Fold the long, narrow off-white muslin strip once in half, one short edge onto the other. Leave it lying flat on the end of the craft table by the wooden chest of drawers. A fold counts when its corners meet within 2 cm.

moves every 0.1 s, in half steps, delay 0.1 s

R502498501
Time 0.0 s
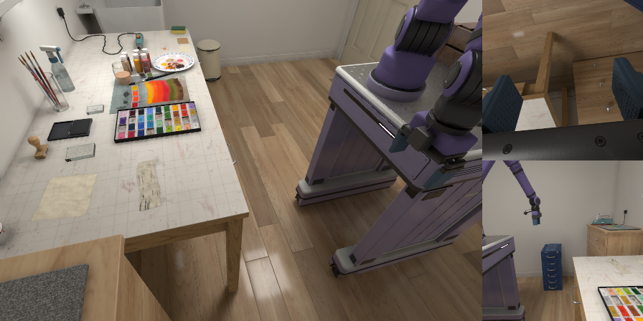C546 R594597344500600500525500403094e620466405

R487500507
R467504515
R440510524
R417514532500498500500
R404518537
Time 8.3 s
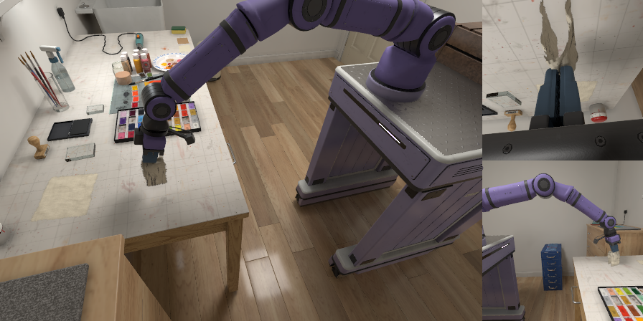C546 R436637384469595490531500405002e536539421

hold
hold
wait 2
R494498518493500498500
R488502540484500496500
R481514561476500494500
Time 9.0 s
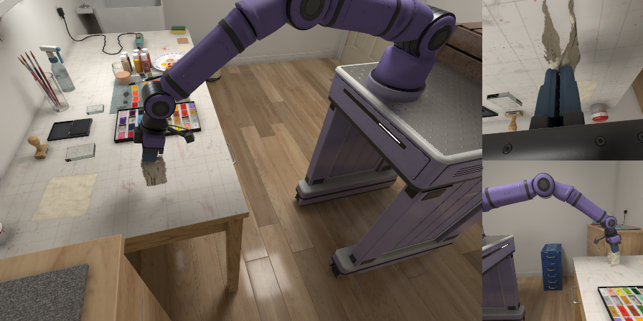C546 R434637386470595487531496405002e536539423

R480528567471500491500
R480542567468500490500
R483552560468500490500
R486560549468500490500
R489562538471500491500
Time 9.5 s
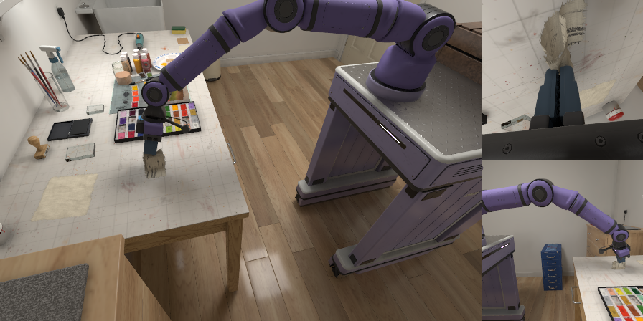C546 R429648402479590462530468410002e528551447

R494552524478500493500
R499536513484500494500
R501516504491500498500
hold
R502498499
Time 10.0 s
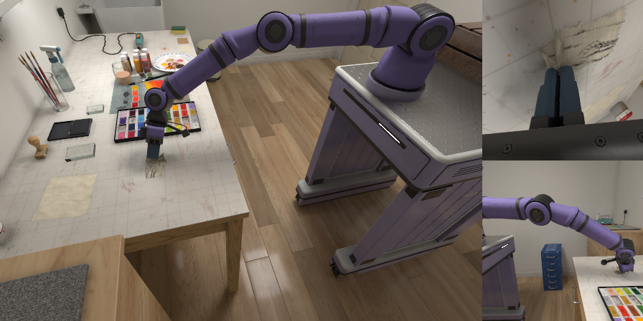C546 R427658407483584448528453416002e526570457

hold
R504498499500500500514
hold
R502496499
hold
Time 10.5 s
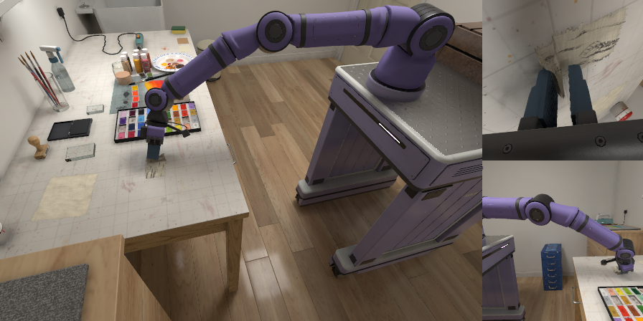C546 R428658407483584448528453416016e526569457

R502498499502500499504
R500498508514498498500
R498500517527496499504
R497500519533496502500
R497504519535496501500
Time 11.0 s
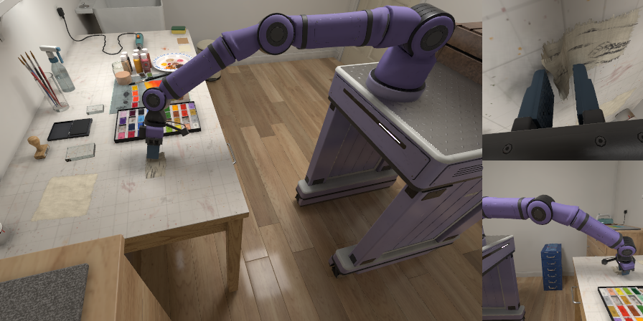C546 R427659409484590459529464411024e527569453

R498506515535498501500
R501512510535498499500
R502512506535498499500
R503512503533500500500
R504506501521500501500
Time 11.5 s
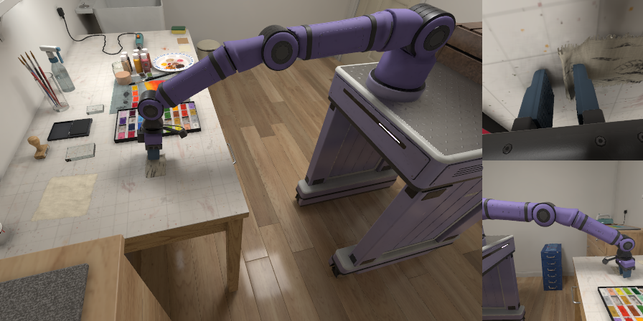C546 R426662413485598489531494405024e528574441

hold
hold
R506484500501500498500
R510464497501500496518
R518440491500500494500
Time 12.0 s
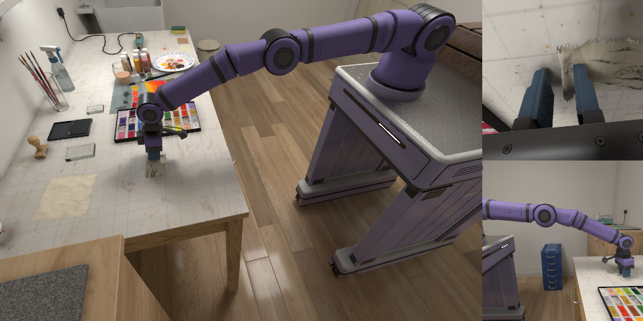C546 R427660413486599496531500405024e529575437

R533430485502500491535
R546424480504500491500
R558426477503500489522
R564434477503500489500
R565442481503500489510
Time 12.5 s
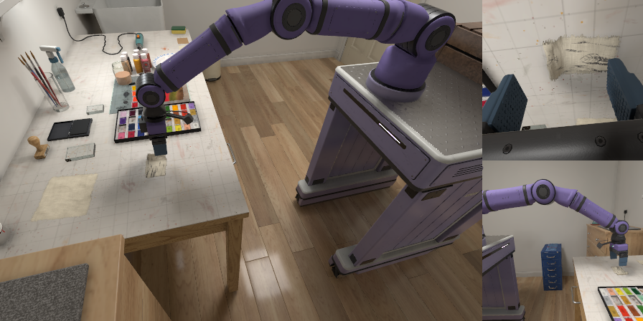C546 R438642408494600498531500405084e530549435

R555456490502500491500
R541470498502500493500
R523486500
R508494500
hold
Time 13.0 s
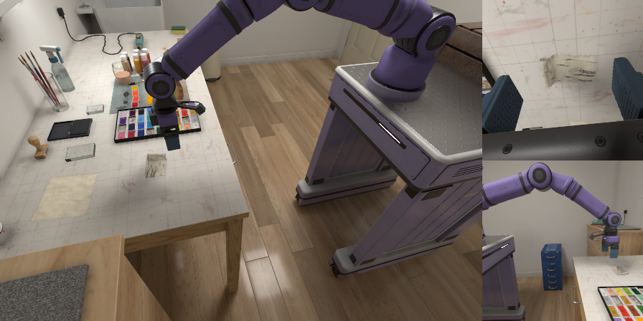C546 R448634406500600500531500405094e535532433

hold
R484508500499500504477
R462522504498500509460
R446542506497500511463
R436552508495500514461
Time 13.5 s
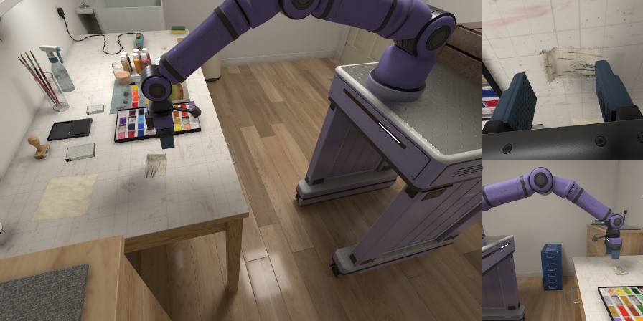C546 R443638407496600499531500405052e533537433

R437564510494500516500
R445568510494500516474
R459564511
R474554511499500504500
R484544510
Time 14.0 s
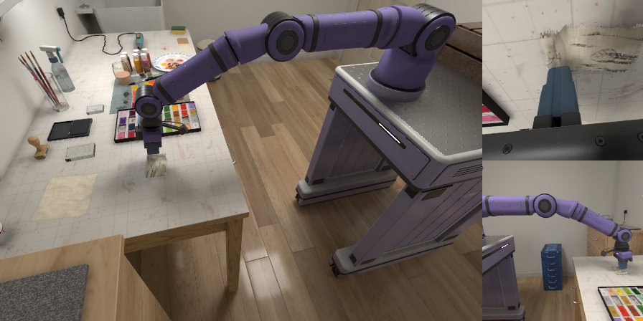C546 R428655409486599495531500405000e529564435

R492532508
R496522507
R500516506
R501510504
R502504501
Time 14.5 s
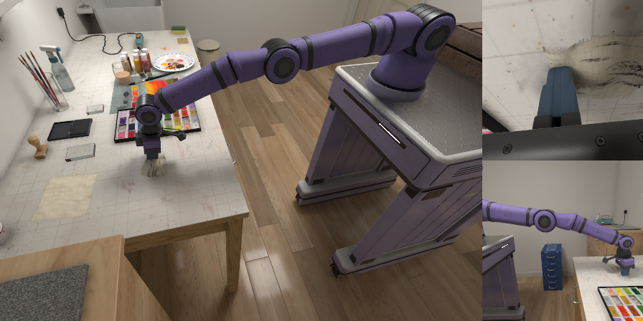C546 R426662411485599495531500405000e530582436

hold
hold
R506486500
R510468499501500498524
R519442495502500493500
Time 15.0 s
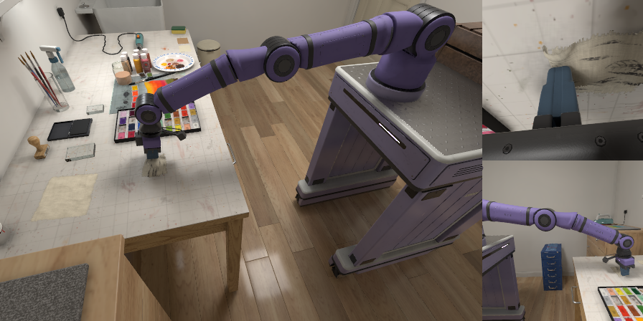C546 R426661411486599495531500405000e530580436

R534428489504500491540
R550418485504500491530
R560424484503500489536
R566432485503500489500
R565442489503500489519
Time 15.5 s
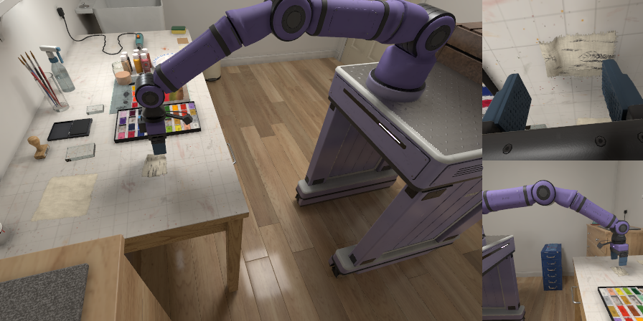C546 R437643408494600498531500405081e530550434

R555456496502500491500
R540470502500500494500
R523484502
hold
hold
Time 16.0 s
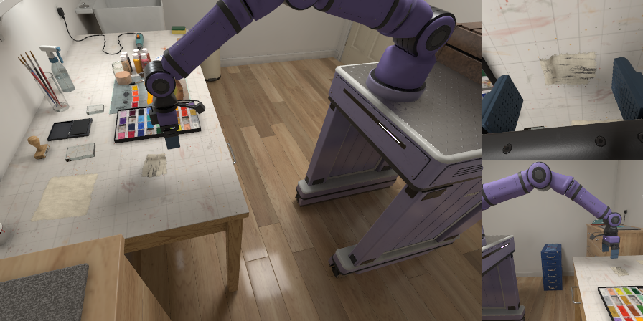C546 R448634408500600499531500405094e535532434

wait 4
R500496500
hold
hold
hold
R497502497501494502500
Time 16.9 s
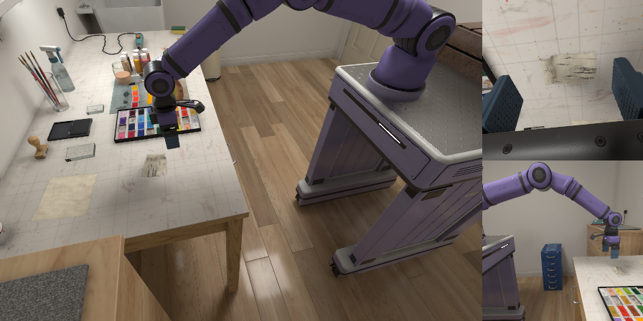C546 R448634408500600499531499405094e535532434

R490506492497486503495
R484512486493478506500
R477516481492472508496
R476520477490468511500
R476522477488466511496
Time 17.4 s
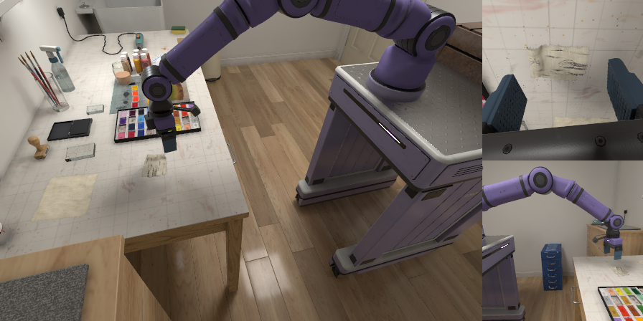C546 R443638404496600494548497412085e533537435

R476522477488466511500
R474522480490466511496
R476524479490466511500
R478528479490466509496
R480528480488468509500
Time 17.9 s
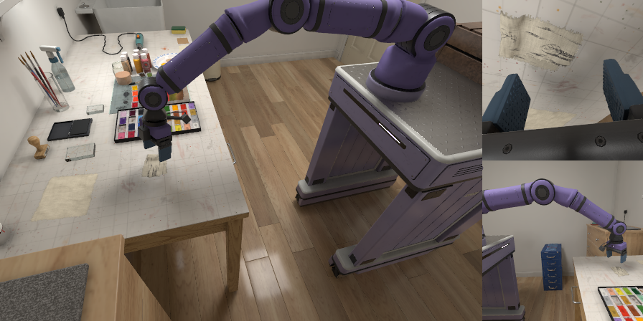C546 R436645398490598482574495433072e530548439

R483528482488466511500
R483528484490466511500
R486532485490468511500
R491536490490468509500
R492532492490468509500
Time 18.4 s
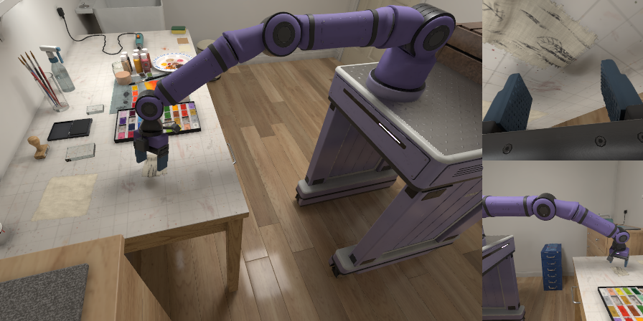C546 R431654393489594469591497459073e528565441

R497526495492476508500
R501516498493484506500
R502506499497492503500
hold
R502496499
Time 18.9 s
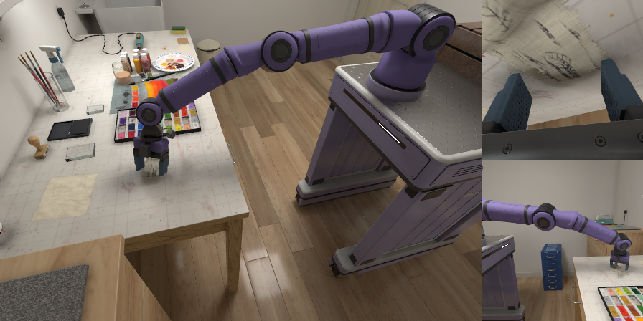C546 R430659392491592462597500475073e529578441

hold
hold
hold
R504496499
R503496497
hold
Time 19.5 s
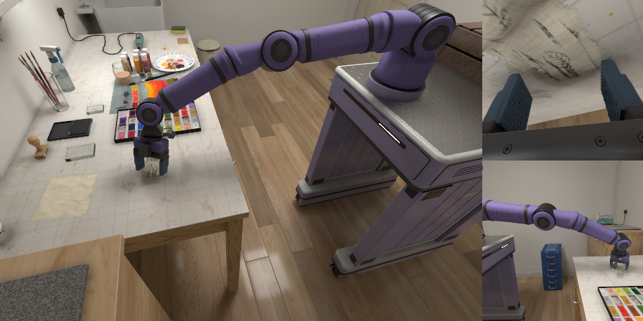C546 R430659392490592462597500475073e529577441

hold
hold
R502502501
R504508499
R504510499
R502508499
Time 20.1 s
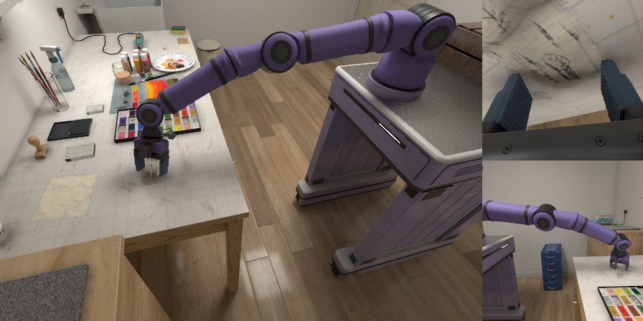C546 R430660392490592462597500475073e529579441

R502506501
R502506501500500500495
hold
R504506499501500502493
R504506499
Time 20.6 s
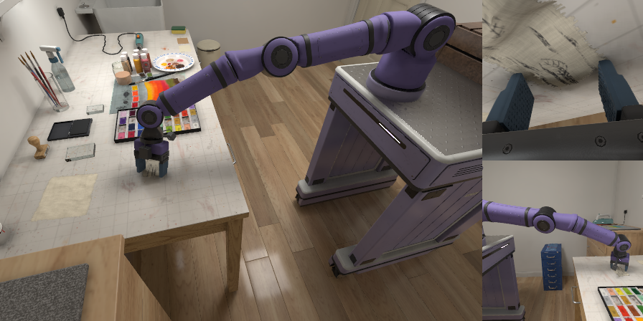C546 R430661392491592462597499475068e529581440

R502506499500500500497
hold
hold
R504504501
hold
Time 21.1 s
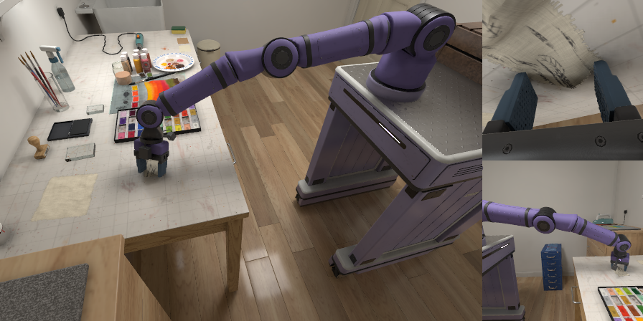C546 R430661392491592462597499475060e529582439

hold
hold
R504498499
R504488499
R502476499
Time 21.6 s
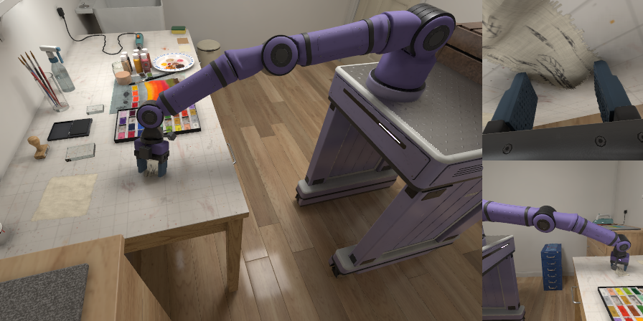C546 R431661392491592462597499475060e529580440

R501466502
R502470501
R504478499
R502486499
hold
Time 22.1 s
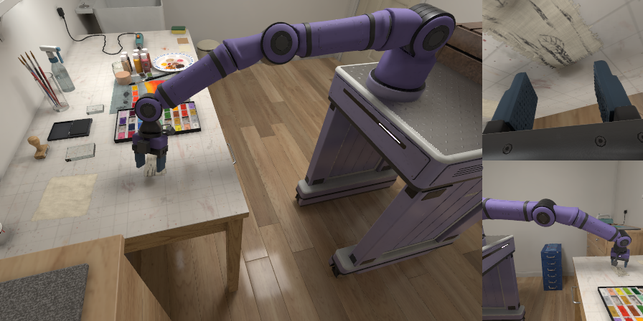C546 R430655392491592462597500475060e528573442

hold
hold
R504486501504506499503
R505474505509514496511
R510462514514522492500
R516458523516526490510
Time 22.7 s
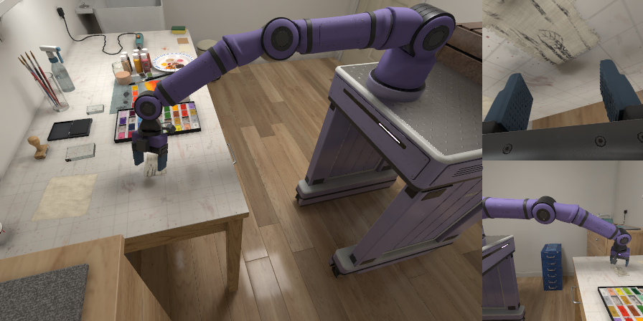C546 R431652393490593465595499470071e528568442

R521452534518528489500
R530452544518530489510
R535454547518530489500
R535456549518530489503
R534464545520530489500
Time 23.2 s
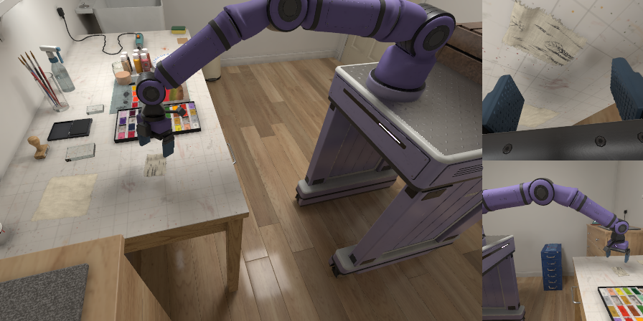C546 R437641402493598483584497446091e529547442

R531468539518528489500
R525476526514522490500
R522482519511516493500
R513492509507510496500
hold
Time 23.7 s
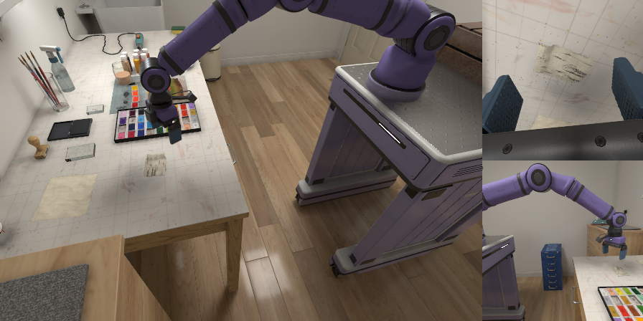C546 R444634412499600498569499428094e532535440

R502498499
hold
hold
R502498499
hold
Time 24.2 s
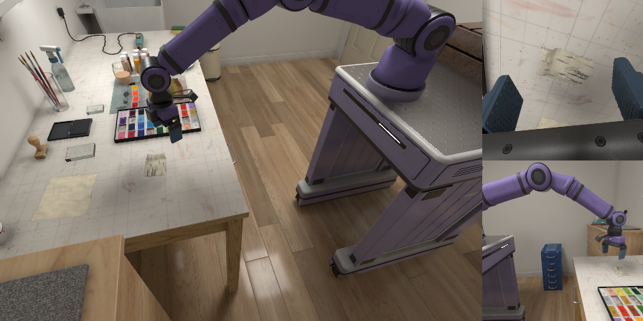C546 R444634412500600500568500426094e533534439

hold
hold
hold
hold
hold
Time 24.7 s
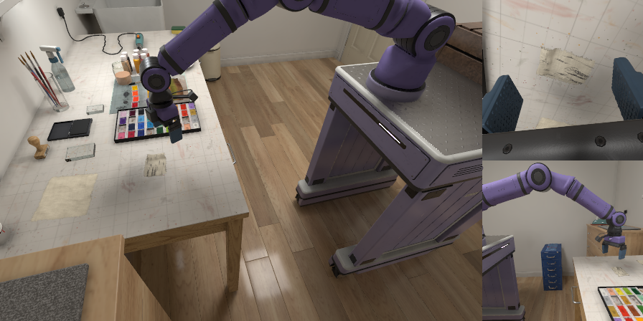C546 R444634412500600500568500426094e533534439

done
